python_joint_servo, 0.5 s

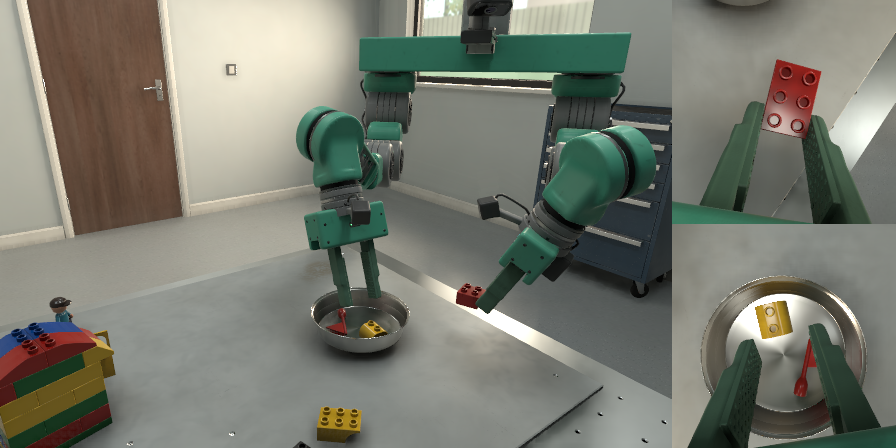R joints -7 46 39 28 155 119 99, 694 -81 69, 23 29 -93, 79 -62 0, 39. L joints -3 51 38 19 154 142 35, 634 89 71, -10 -46 -88, -98 22 0, 31. Torso joints 92. Base. Camera 1256 100 399, -88 -34 -34, -36 93 0
right.servo_j([-0.130, 0.806, 0.674, 0.496, 2.699, 2.083, 1.729])
right.gripper.move(0.039)
left.servo_j([-0.056, 0.894, 0.668, 0.323, 2.686, 2.481, 0.609])
left.gripper.move(0.031)
torso.move(0.092)
base.move(0.000, 0.000, 0.000)

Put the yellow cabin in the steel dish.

right.servo_j([0.032, 0.742, 0.838, 0.467, 2.641, 2.262, 1.499])
left.servo_j([-0.136, 0.709, 0.698, 0.596, 2.784, 2.314, 1.146])
left.gripper.move(0.000)
torso.move(0.095)
